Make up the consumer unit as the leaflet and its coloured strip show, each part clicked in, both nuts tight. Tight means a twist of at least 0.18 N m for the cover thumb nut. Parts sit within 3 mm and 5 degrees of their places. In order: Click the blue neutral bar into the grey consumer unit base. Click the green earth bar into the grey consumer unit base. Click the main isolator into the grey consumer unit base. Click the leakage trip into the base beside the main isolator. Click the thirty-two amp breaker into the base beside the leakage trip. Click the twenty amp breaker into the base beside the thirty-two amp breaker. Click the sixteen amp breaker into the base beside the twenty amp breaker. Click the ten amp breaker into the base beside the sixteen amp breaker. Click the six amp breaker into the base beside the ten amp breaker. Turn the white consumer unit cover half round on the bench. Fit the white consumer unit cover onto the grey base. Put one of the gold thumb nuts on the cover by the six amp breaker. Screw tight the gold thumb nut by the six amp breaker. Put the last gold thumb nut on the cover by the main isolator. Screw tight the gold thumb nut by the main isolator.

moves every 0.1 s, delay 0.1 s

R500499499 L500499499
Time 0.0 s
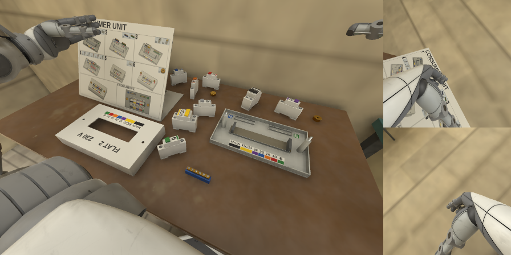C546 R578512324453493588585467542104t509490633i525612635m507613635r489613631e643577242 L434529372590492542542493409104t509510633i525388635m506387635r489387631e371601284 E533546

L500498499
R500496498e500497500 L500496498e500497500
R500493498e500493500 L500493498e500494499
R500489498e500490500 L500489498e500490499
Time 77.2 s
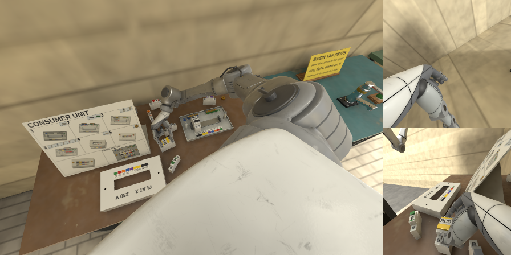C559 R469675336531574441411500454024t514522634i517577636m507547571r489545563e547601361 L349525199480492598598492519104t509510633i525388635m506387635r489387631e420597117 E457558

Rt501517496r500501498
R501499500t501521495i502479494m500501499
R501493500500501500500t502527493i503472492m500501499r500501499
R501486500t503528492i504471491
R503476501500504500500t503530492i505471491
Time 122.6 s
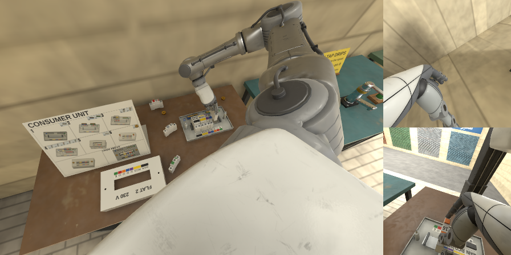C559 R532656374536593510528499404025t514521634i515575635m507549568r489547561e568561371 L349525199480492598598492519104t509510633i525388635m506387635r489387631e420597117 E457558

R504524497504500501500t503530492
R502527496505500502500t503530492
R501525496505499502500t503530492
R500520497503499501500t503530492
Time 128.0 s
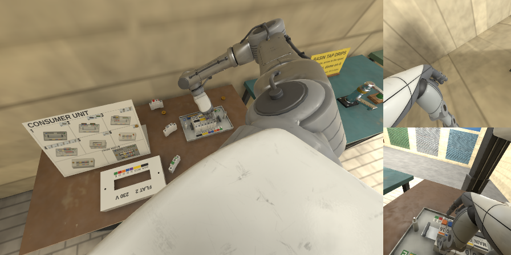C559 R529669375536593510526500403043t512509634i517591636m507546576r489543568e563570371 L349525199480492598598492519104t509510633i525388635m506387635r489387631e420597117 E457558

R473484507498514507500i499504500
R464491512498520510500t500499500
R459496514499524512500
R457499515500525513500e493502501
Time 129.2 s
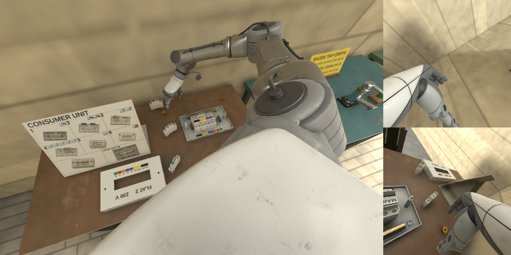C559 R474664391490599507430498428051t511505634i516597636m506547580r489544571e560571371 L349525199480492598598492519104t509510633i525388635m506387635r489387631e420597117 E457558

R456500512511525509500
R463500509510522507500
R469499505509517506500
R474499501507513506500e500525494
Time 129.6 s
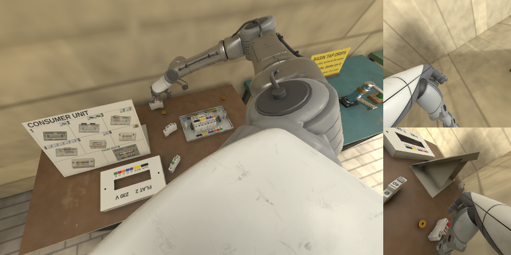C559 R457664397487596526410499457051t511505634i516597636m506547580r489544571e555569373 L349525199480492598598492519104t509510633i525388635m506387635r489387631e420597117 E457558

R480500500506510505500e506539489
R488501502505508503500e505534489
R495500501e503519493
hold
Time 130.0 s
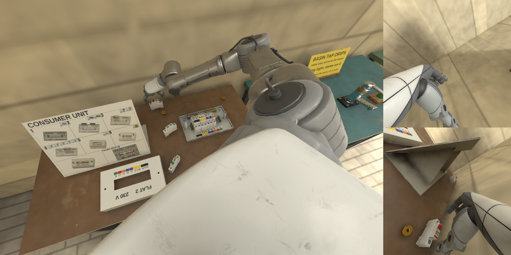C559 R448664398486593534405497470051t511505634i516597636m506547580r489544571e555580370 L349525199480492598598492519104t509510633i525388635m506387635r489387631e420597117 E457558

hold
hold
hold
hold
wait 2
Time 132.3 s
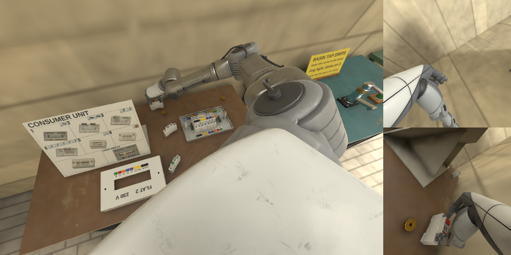C559 R447675402486593535405497469025t514521634i517576635m506547573r489544565e549586369 L349525199480492598598492519104t509510633i525388635m506387635r489387631e420597117 E457558

Rt501517497m500500497r500501497
Rt501517497m501500497r500501497
Rt501517497m501500497r500501498
Rt501517497m500501498r500501499
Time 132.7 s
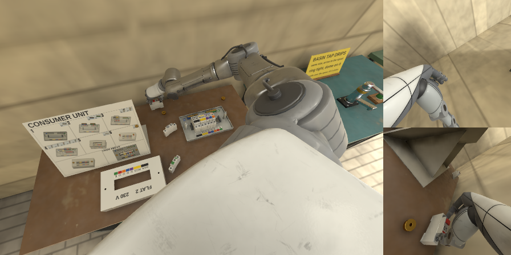C559 R447675402486593535405497469025t514521634i517576635m507547570r489545561e549586369 L349525199480492598598492519104t509510633i525388635m506387635r489387631e420597117 E457558

Rt501520496i502480495r500501499
R502493499t502527493i503474492
R503484499500499500500t502528493i504473492
R508473497500496500500t502530492i504472491
R515466495500491500500t502530492i504472491m500500499
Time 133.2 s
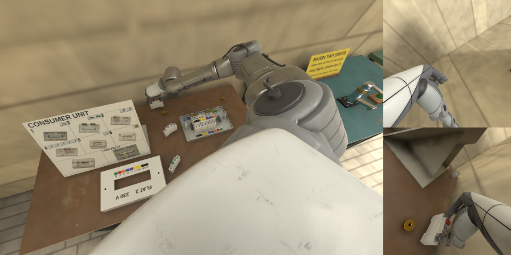C559 R447672402486593535405497469025t514521634i516575635m507548568r489546560e550584369 L349525199480492598598492519104t509510633i525388635m506387635r489387631e420597117 E457558

R525465493500487500500t502530492e514446512
R532467492500484499500t502530492e518453507
R537469490499480499500t502530492e528471499
R541469487499476500500t502530492e536485493
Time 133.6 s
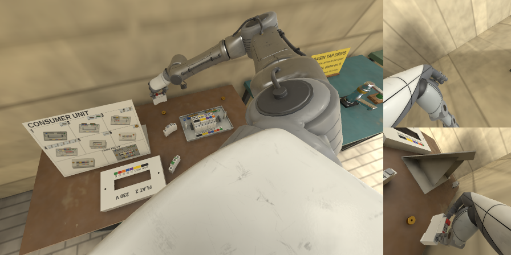C559 R459657400479592532414498449025t514521634i516575635m507548567r489546560e561562373 L349525199480492598598492519104t509510633i525388635m506387635r489387631e420597117 E457558

R545474485498474500500t502530492e537491490
R548481485498474499500t502530492
R551489485499475499500t502530492
R553495485499475500500t502530492
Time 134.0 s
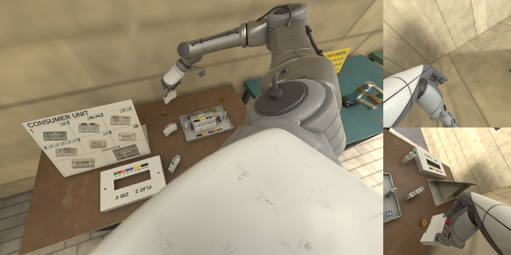C559 R475647394470592523435498424025t514521634i516575635m507548567r489546560e572559370 L349525199480492598598493519104t509510633i525388635m506387635r489387631e420597117 E457558

R554499485499475500500t502530492
R554500485499475499500t502530492e516491493
R554501485499475499500t502530492
R553502485499474499500t501530492
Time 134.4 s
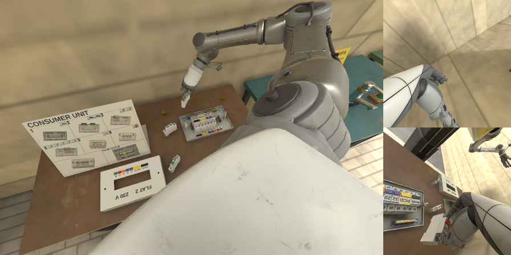C559 R500646387463592509471498404025t514521634i516575635m507548567r489546560e584554365 L349525199480492598598493519104t509510633i525388635m506387635r489387631e420596117 E457558

R554506485499474499500t501530492
R553509486499475499500t501530492
R549512486499477499500t501530492
R544513487500479499500t501530492e507497496
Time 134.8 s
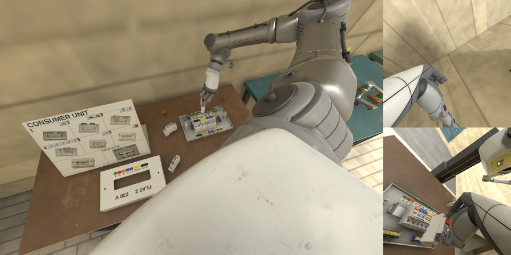C559 R523649380462592495508497400025t514521634i516575635m507548567r489546560e590553362 L349524199480492598598493519104t509510633i525388635m506387635r489387631e420596117 E457558

R535510490500483499500t501530492
R524507493500488499500t501530492
R513504496500493499500t501530492
R505501498t501530492
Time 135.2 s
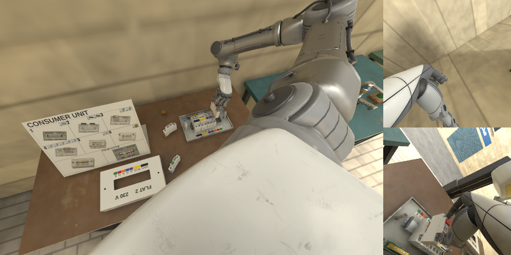C559 R535652377464592487528498404025t514521634i516575635m507548567r489546560e591552361 L349524199480492598598492519104t509510633i525388635m506387635r489387631e420596117 E457558

Rt501530492
Rt500530492
Rt500530492i505472491
Rt500530492
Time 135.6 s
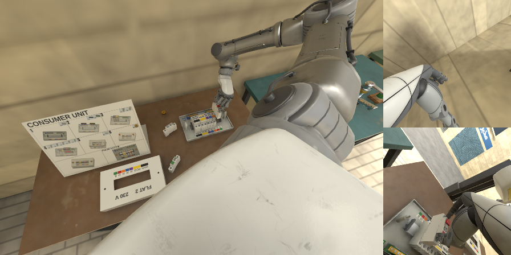C559 R536653376465593486530497405025t514521634i516575635m507548567r489546560e591553361 L349524199480492598598492519104t509510633i525388635m506387635r489387631e420596117 E457558

Rt500530492
Rt500530492
Rt500530492
R502501500t500530492
R503503500t500530492
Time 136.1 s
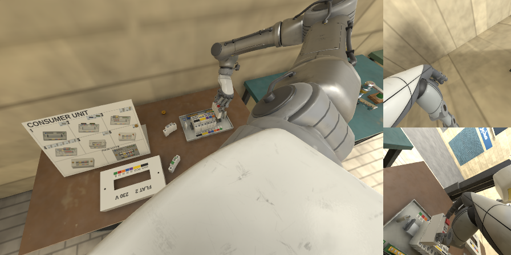C559 R536653376465593486530497405025t514521634i517575635m507548567r489546560e591553361 L349524199480492598598492519104t509510633i525388635m506387635r489387631e420596117 E457558

R504509499500501501500t500530492
R505517498501501502500t500530492
R504524496503501502500t500530492
R502528495505500501500t500530492
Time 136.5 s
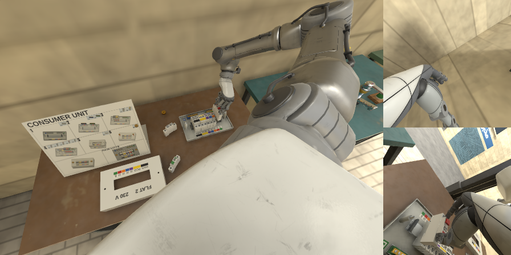C559 R538659376463592487529499404025t514521634i517575635m507548567r489546560e592555360 L349524199480492598598492519104t509510633i525388635m506387635r489387631e420596117 E457558

R501526495505500501500t500530492
R500521496504500501500t500530492
R501515498t500530492
R501509499t500530492
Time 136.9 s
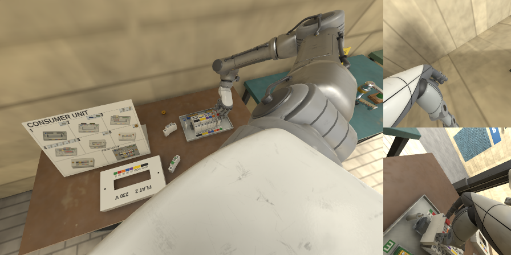C559 R538669375462592493529505405025t514521634i517575635m507548567r489546560e592560360 L349524199480492598598492519104t509510633i525388635m506387635r489387631e420596117 E457558

R500506500t500530492
R500504501t500530492
R500501501t500530492
R499500501t500530492
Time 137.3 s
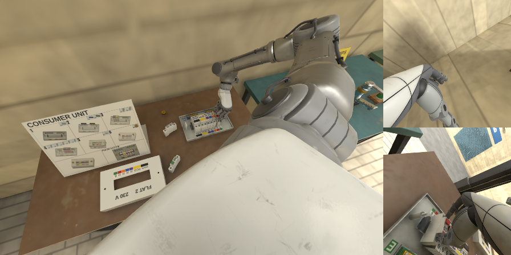C559 R538672375462592493529505405025t514521634i517575635m507548567r489546560e591563360 L349524199480492598598492519104t509510633i525388635m506387635r489387631e420596117 E457558

R499499502t501530492
R499499502499500500500t501530492
R499500502498500500500t501530492
R499500502498500500500t501529492
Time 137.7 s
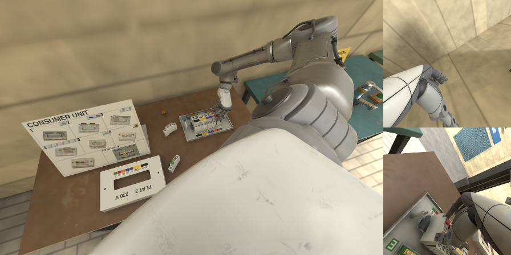C559 R537672376462592492529504404024t514521634i517575635m507548567r489546560e590564361 L349524199480492598598492519104t509510633i525388635m506387635r489387631e420596117 E457558

R499500502498500499500t501529492
R499501503497500499500t501529492e490504505
R499501502497500499500t501529492e492503504
R499501501498500499500t501529492
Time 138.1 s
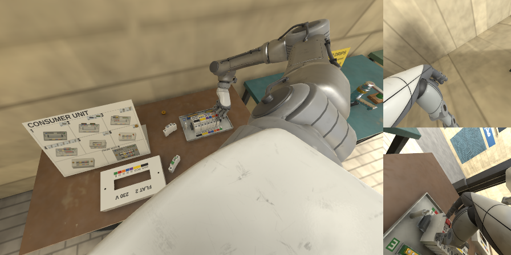C559 R537673377463592488529499404024t514521634i517575635m507548567r489546560e587566362 L349525199480492598598492519104t509510633i525388635m506387635r489387631e420597117 E457558

R500501501499500499500t501529492
Rt501529492
Rt501529492
Rt501529492
Rt501529492
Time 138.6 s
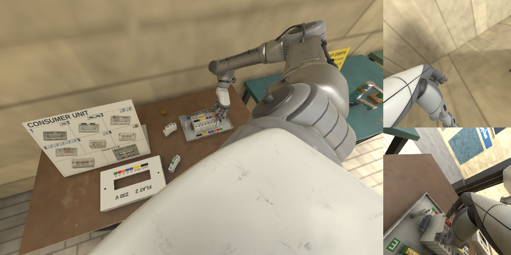C559 R537673377465592486529497404024t514521634i517575635m507548567r489546560e586567363 L349525199480492598598492519104t509510633i525388635m506387635r489387631e420597117 E457558

R501499500t501529492
R501498499t501529492
R500498499t501529492
R499498499t501529492
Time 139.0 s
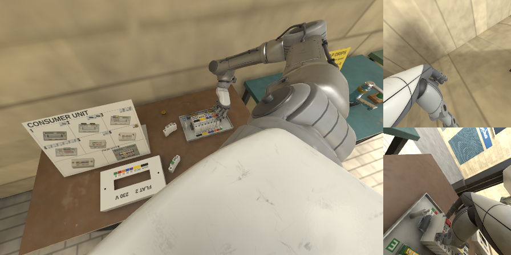C559 R537673377465592486529497404024t514521634i517575635m507548567r489546560e586567362 L349525199480492598598492519104t509510633i525388635m506387635r489387631e420597117 E457558

Rt501529492
R500500499t501529492
R500503499t501529492
R500507500t501529492
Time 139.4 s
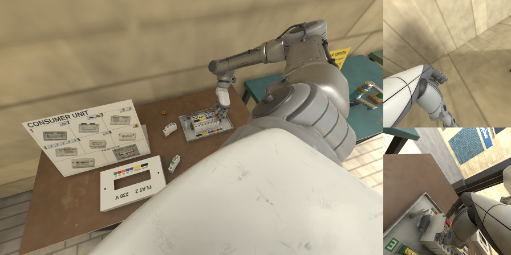C559 R536673377465592486529497404024t514521634i517575635m507548567r489546560e586567362 L349525199480492598598492519104t509510633i525388635m506387635r489387631e420597117 E457558

R500509500t501529492
R500512499t501529492
R500514499t503529492
R500514499t502529493
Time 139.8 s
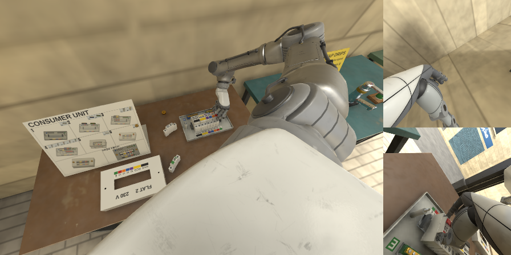C558 R536674378464592486529497404024t514522634i516576635m507548567r489546560e586568363 L349525199480492598598492519104t509510633i525388635m506387635r489387631e420597118 E457558

R500511500t502529493
R500506500t502529493
R500505500t502529493
Rt502529493
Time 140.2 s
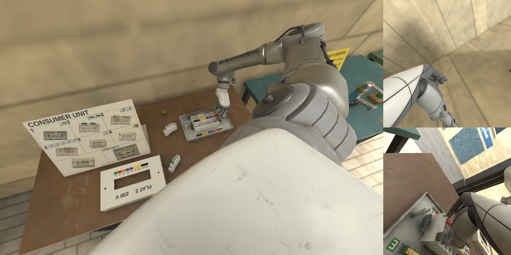C559 R536674377464592486529497404024t514522634i516576635m507548567r489546560e586568363 L349525199480492598598492519104t509510633i525388635m506387635r489387631e420597118 E457558

Rt502529493
Rt502529493
Rt503529492
R500504499t503529492
R500503499t503529492
R500503499t503529492
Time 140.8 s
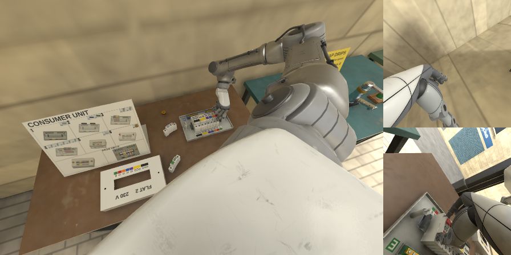C559 R536674377464592486529497404024t514522634i517576635m507548567r489546560e586568363 L349525199480492598598492519104t509510633i525388635m506387635r489387631e420597118 E457558

Rt503529492
Rt503529492
Rt503529492
Rt502526493i503474492
Rt501512498i501488498
R500502499t500499500i501500500
R500501499i501501500
R500500500
Rt500500499i500501500
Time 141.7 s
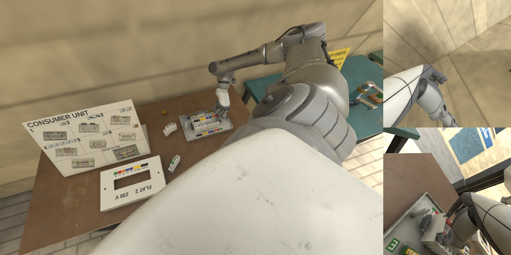C559 R536674377465592486529497404028t513519634i517578635m507548567r489546560e586568362 L349525199480492598598492519104t509510633i525388635m506387635r489387631e420596117 E457558

Rt500499500i500501500
R501498499t499495500i500506500m500499502r500499502
R501494499t499493500i500510500m500499506r500499505
R501487499t499492500i500511500m500498508r500499506
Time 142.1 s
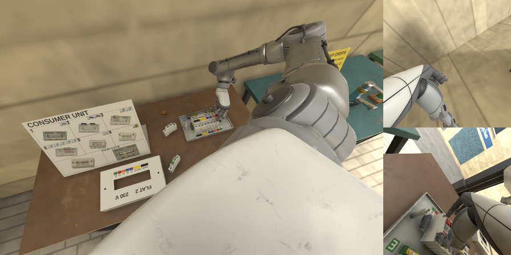C559 R537673377465592486529497404035t513515634i517584635m507547570r489545562e586567362 L349525199480492598598492519104t509510633i525388635m506387635r489387631e420596117 E457558

R501481497500501499500t499491500i500510500m500499508r500499506
R495480491501504497500t499492500i500509500m500500506r500499505
R486482483502506495500m500501504r500499504
R476488473502508492500r500499503e499487502
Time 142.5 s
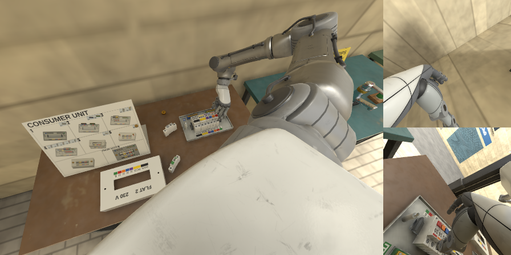C559 R535666374467594489525497403049t511506634i516596635m507546578r489544569e589562361 L349525199480492598598493519104t509510633i525388635m506387635r489387631e420597117 E457558

R469494466502511489500
R464497462502513488500
R463499461501513488500
R463499460500513487500
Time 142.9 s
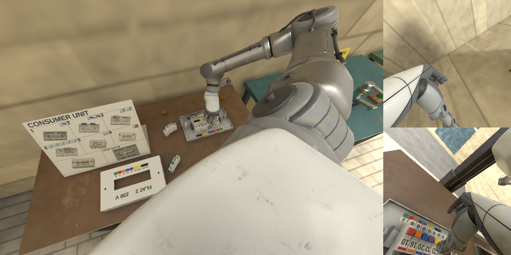C559 R522664360482598497509498400051t511505634i516597635m507547580r489543571e588559363 L349525199480492598598492519104t509510633i525388635m506387635r489387631e420597117 E457558

R462499461500514487500
R462499461499514487500e474516510
R462499462498514488500e471517510
R463500462498514488500e468519509
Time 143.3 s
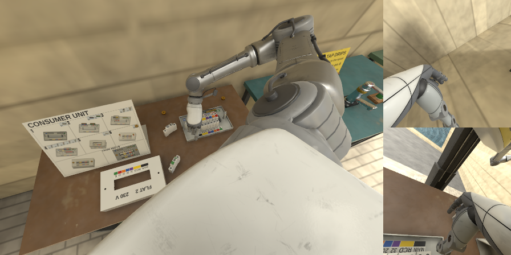C559 R506664343502600498488498401051t511505634i516597635m507547580r489543571e578566366 L349525199480492598598492519104t509510633i525388635m506387635r489387631e420597117 E457558

R464500462497513487500
R463499462496513488500
R463500463496514488500
R465500465496513489500
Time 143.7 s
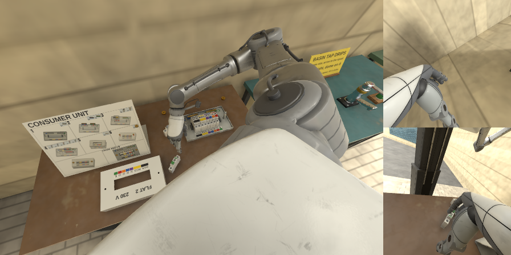C559 R488663324523597490465499406051t511505634i516597635m507547580r489543571e559578370 L349525199480492598598492519104t509510633i525388635m506387635r489387631e420597117 E457558

R469500468496511491500
R477500476496509493500
R486500484497506495500
R494500491498503498500
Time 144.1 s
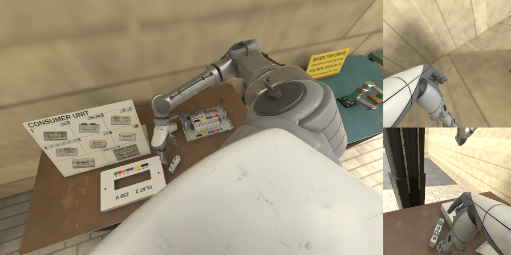C559 R478663313532593482454499411051t511505634i516597635m507547580r489543571e549584370 L349525199480492598598492519104t509510633i525388635m506387635r489387631e420597117 E457558

R499500497
hold
hold
hold
hold
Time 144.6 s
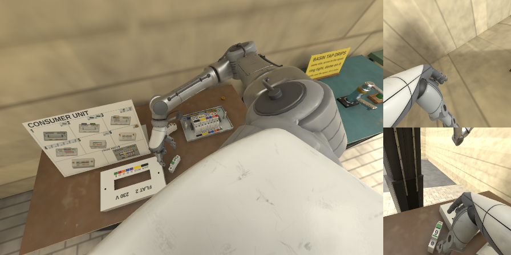C559 R477663312532593481452498412051t511505634i516597635m507547580r489543571e547585369 L349525199480492598598492519104t509510633i525388635m506387635r489387631e420597117 E457558

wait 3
R503506499500501500500t501503500i500498500
R505513497t501506500i500494500
R508520495t502509500i500491500e501508497
R509524495t502510501i500490500
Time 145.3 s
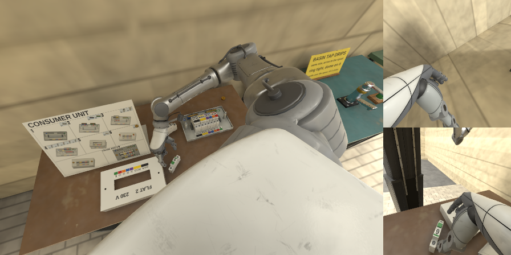C559 R478667311532593480452498412045t512509634i516593635m507547580r489543571e547587368 L349525199480492598598492519104t509510633i525388635m506387635r489387631e420597117 E457558

R508520496t502511501i500490500
R506513497t502509500i500489500
R503506498501500500500t501507500i500489500
Rt501507500i500499500
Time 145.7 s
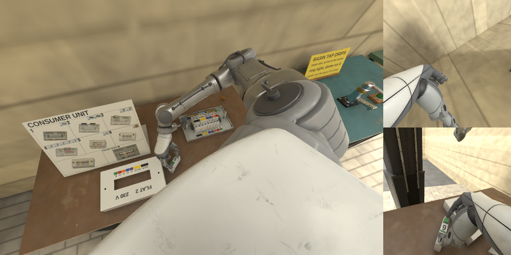C559 R481675310532593480452498412026t514521634i516580636m507547580r489543571e548591367 L349525199480492598598492519104t509510633i525388635m506387635r489387631e420597117 E457558

Rt499500499i500497499
Rt500506498i501490498m500500498r500501498
Rt500512497i502483496m500500496r500500497
Rt501515497r500500497
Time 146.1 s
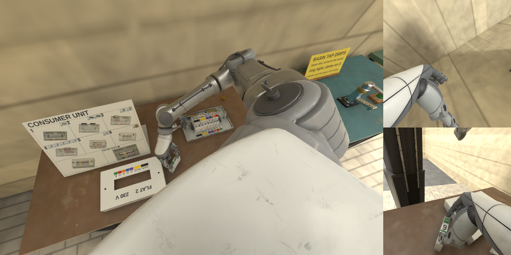C559 R481675310533593481452499412025t514521634i517578635m507547579r489543571e548590367 L349525199480492598598492519104t509510633i525388635m506387635r489387631e420597117 E457558

Rt501517497i502483497m500500497r500500497
Rt501517497m500500497r500500497
Rt501517497m500500497r500500497
Rt501518497i501484496m500500497r500501497
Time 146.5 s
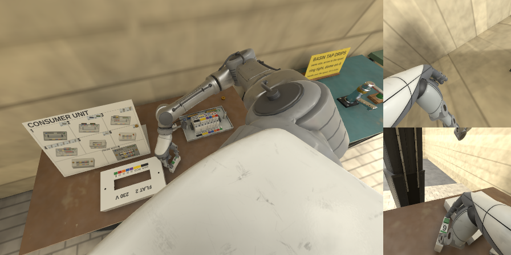C559 R481675310533593481452499412024t514521634i517576636m507547574r489544567e548590367 L349525199480492598598492519104t509510633i525388635m506387635r489387631e420597117 E457558

Rt501518497m500500497r500501497
Rt501518497m500500497r500501497
Rt501518497m500500497r500501497
Rt501518496m500501498
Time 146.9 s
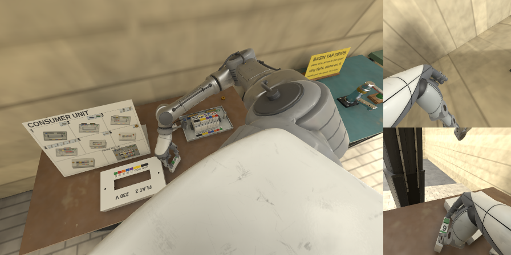C559 R481675310533593481452499412024t514521634i516576636m507547570r489545563e548590367 L349525199480492598598492519104t509510633i525388635m506387635r489387631e420597117 E457558

R501499500t502521495i503481495r500502499
R501493500t503528493i504474492m500501499
R502486501t503528492i504473491
R505476505500498500500t503531491i504471490
